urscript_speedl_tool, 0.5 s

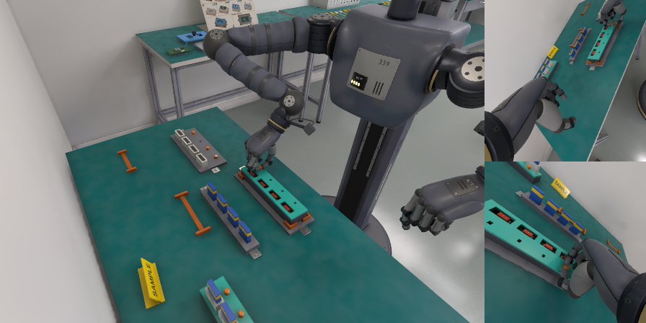R 59 608 684, -4 100 -3, -83 -5 -55, 2, tips 18 34 106, 19 57 108, 7 45 66, -10 42 58, -22 41 53. L 357 464 366, 2 100 0, 100 -2 -2, 27, tips 15 -18 124, 15 -76 125, 7 -43 74, -10 -40 66, -21 -39 59. Base. Camera 646, 1 64 77, 100 -1 0

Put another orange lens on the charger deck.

speedl(in_tool([-0.014, 0.004, -0.036, 0.00, -0.02, 0.07]), a=5) # right
rq_move(230) # right
set_thumb([0.000, -0.011, 0.001]) # right
set_index([-0.002, 0.016, 0.000]) # right
set_middle([0.000, -0.002, 0.008]) # right
set_ring([0.000, -0.004, 0.006]) # right
set_little([0.001, -0.003, 0.005]) # right
speedl(in_tool([0.000, 0.000, 0.000, 0.00, 0.00, 0.00]), a=5) # left
rq_move(183) # left
set_thumb([0.000, 0.000, 0.000]) # left
set_index([0.000, 0.000, 0.000]) # left
set_middle([0.000, 0.000, 0.000]) # left
set_ring([0.000, 0.000, 0.000]) # left
set_little([0.000, 0.000, 0.000]) # left
set_base([0.000, 0.000, 0.000])
